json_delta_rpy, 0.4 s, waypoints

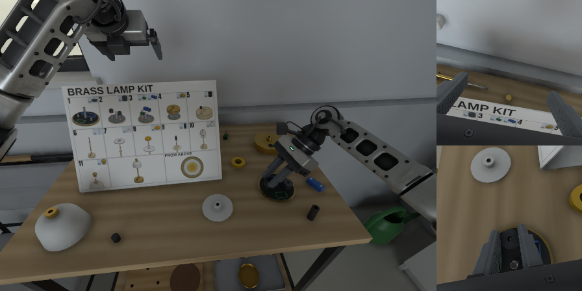R 497 -81 850, -24 54 -81, 91 41 0, 25. L 608 299 1139, 74 19 -64, 25 -97 0, 110. Base. Head 8 38. Camera 126 12 1243, 78 11 -61, 14 -99 0

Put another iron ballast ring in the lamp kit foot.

{"right": {"position": {"x": 0.0, "y": 0.3, "z": -7.9}, "grip": 0.14}, "left": {"position": {"x": -0.1, "y": 0.1, "z": 0.0}}, "head": {"pan": -0.1, "tilt": -0.1}}
